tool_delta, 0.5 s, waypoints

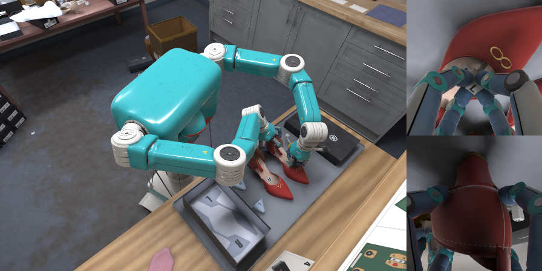R 309 848 598, 55 83 -1, 69 -45 57, 64, tips 0 -40 123, 37 0 123, 0 38 123, -28 0 123. L 382 863 511, -2 100 4, 65 4 -76, 7, tips 0 10 122, 10 0 122, 0 -10 122, -10 0 122. Base. Camera 925, 0 80 60, 100 0 0

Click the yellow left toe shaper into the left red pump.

R509500497500501500485t500521494i469500489m498470489r530500485 L499520501493500500493t500483489i474499482m500527480r526499482 B500500500
